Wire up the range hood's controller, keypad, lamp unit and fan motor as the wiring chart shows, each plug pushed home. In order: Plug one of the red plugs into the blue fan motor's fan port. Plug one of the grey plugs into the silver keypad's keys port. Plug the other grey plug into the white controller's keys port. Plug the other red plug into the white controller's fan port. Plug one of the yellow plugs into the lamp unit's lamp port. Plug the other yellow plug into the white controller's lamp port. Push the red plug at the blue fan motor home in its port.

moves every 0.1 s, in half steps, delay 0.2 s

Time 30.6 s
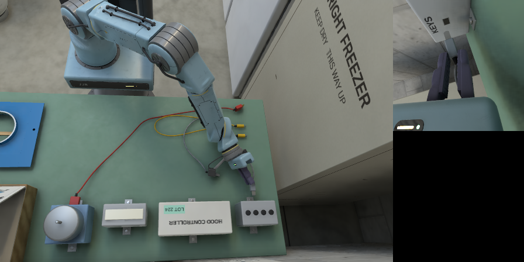C566 R567706294553522418486597518012e500627358

R499500498
R502504487503498497500
R503508478506496494500
R501508478
R502502487
R501498491
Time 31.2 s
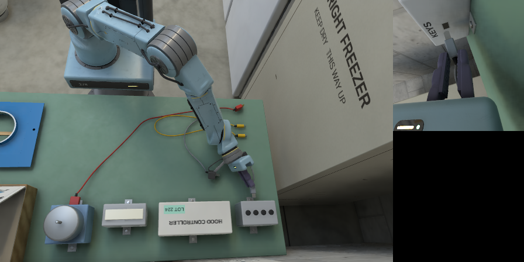C566 R568707291555523419489597520012e499628355

R501498491
R500500489
R498500488
hold
R498500494
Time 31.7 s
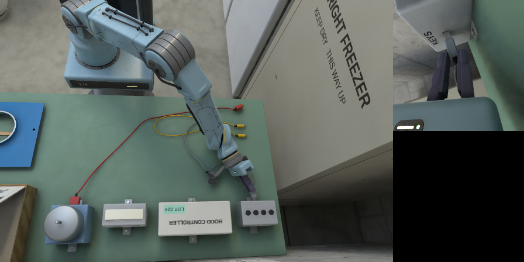C566 R568707288555523420489597520012e498629355

hold
hold
R499502490
R497502484
R495502480
R495502480
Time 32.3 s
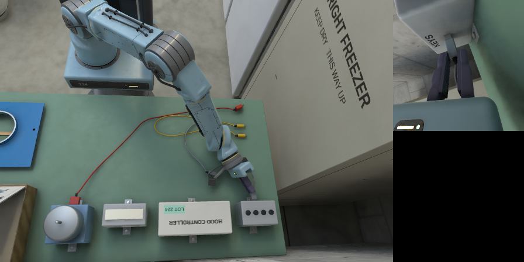C566 R568707287555523420489597520012e498629354

R496502476
R497502473
R497502480
R498502482
R500502489
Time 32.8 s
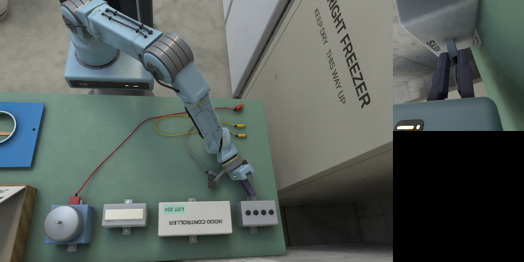C566 R568707286556523420489597520012e498630353

R501502497
R502502499
R500502500e496500495
hold
hold
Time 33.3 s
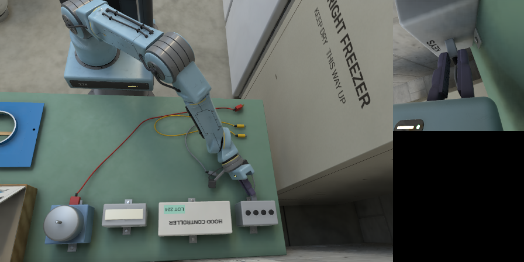C566 R568707286555523420489597520012e498630354

hold
hold
R501502497502500499510
R501502496502500499509
hold
R500498500
